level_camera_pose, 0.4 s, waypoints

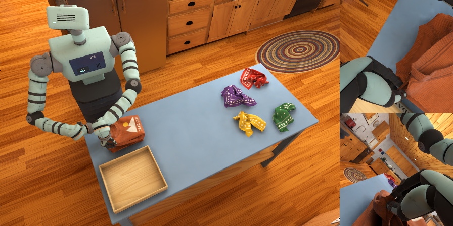R -332 1169 724, 52 79 34, 66 -62 43, 0, tips 14 36 102, 18 50 105, 4 48 104. L -280 1167 581, 61 78 13, 74 -62 28, 0, tips 12 -34 104, 18 -46 105, 3 -45 104. Base. Camera 2098, 2 82 57, 100 -3 0
R417792431552579534566438543000t500500500i500500500m500500500 L430792395561578513574438528000t500500500i500500500m500500500 B500500500

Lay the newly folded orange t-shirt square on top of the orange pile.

R415794430553577534565437542000t501511495i499489496m500497498 L429793394562577514572437528000t501492497i499507497m500501500
